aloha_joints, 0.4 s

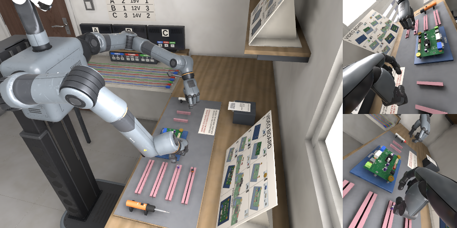R joints 105 29 -146 95 67 21 33, 545 -11 865, 1 2 -100, 17 99 2, 8, tips 17 29 108, 25 63 109, 6 44 75, -13 40 66. L joints 20 74 -31 105 95 -51 -37, 536 313 913, 0 -1 -100, -55 83 0, 16, tips 17 -23 108, 26 -69 109, 6 -44 75, -13 -40 66. Torso joints 713. Base. Camera 752 -691 1653, -24 75 -61, 96 26 -6
[0.346, 1.299, -0.545, 1.831, 1.662, -0.888, -0.645, 0.17, 0.017, -0.023, 0.108, 0.026, -0.069, 0.109, 0.006, -0.044, 0.075, -0.013, -0.040, 0.066, 1.836, 0.505, -2.547, 1.650, 1.167, 0.365, 0.577, 0.08, 0.017, 0.029, 0.108, 0.025, 0.063, 0.109, 0.006, 0.044, 0.075, -0.013, 0.040, 0.066, 0.713, 0.000, 0.000, 0.000]

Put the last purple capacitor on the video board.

[0.344, 1.302, -0.543, 1.834, 1.664, -0.888, -0.644, 0.17, 0.017, -0.024, 0.107, 0.026, -0.069, 0.109, 0.006, -0.044, 0.074, -0.013, -0.040, 0.066, 1.706, 0.523, -2.530, 1.456, 0.742, 0.465, 0.835, 0.08, 0.017, 0.030, 0.108, 0.025, 0.063, 0.109, 0.006, 0.044, 0.075, -0.013, 0.040, 0.066, 0.712, 0.000, 0.000, 0.000]
